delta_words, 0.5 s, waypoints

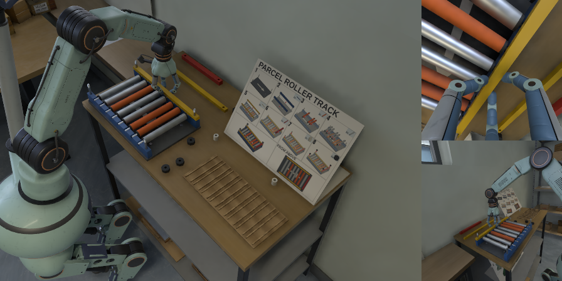R -177 1042 1188, -5 100 -1, 75 5 66, 30, tips 0 -15 147, 23 14 147, -23 14 146. Base. Camera 1108, 0 75 66, 100 0 0

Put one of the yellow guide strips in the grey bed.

R right 1 down 4 away 1 tipaway 0 open 1t500499500i501501500m499500500
